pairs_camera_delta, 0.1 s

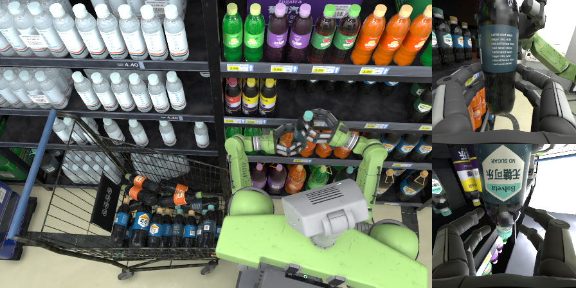R 352 -85 1403, -88 -45 17, -48 75 -46, 68, tips 18 -42 146, 18 43 147, -18 35 146, -18 -34 146. L 331 -18 1504, 98 -9 -16, -1 86 -51, 54, tips 19 26 146, 18 -44 146, -18 -44 146, -18 28 146. Base. Camera 2432, -5 -46 -88

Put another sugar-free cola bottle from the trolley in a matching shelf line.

R: position x=+0 y=+0 z=+0 grip=-7 thumb thumb_x=+0 thumb_y=+4 thumb_z=+0 index index_x=+0 index_y=-4 index_z=+0 middle middle_x=+0 middle_y=+2 middle_z=+0 ring ring_x=+0 ring_y=-3 ring_z=+0 | L: position x=+0 y=-1 z=-1 rotation rx=+0.1 ry=+0.1 rz=-0.1 grip=-15 thumb thumb_x=+0 thumb_y=-31 thumb_z=-12 index index_x=+0 index_y=+51 index_z=-18 middle middle_x=+0 middle_y=+51 middle_z=-18 ring ring_x=+0 ring_y=-46 ring_z=-22 | base forward=+0 left=+0 turn_left=+0.0
